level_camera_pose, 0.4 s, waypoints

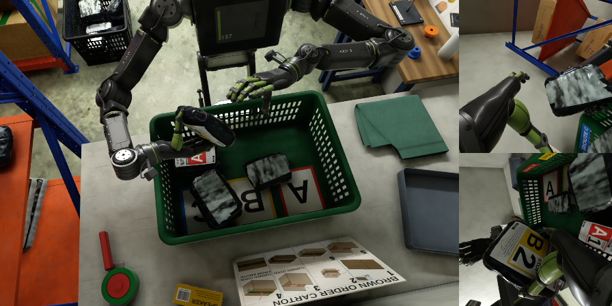R -86 724 410, 57 -31 76, 62 77 -15, 96, tips 15 -17 119, 21 119 115, 4 118 118, -13 117 116, -28 111 98. L 44 659 411, -46 51 -73, 59 79 18, 96, tips 15 36 106, 21 -130 107, 4 -131 108, -13 -131 105, -31 -125 84. Base. Camera 1087, -1 91 41, 100 1 0
R478681352557469576562577485096t500500500i500500500m500500500r500500500l500500500 L511665353454551427559579518096t500500500i500500500m500500500r500500500l500500500 B500500500

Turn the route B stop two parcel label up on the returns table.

R462683356564490576561567457096t498528506i500488505m501489503r501491503l499501499 L519667347465561429551576540096r500499500l500501501
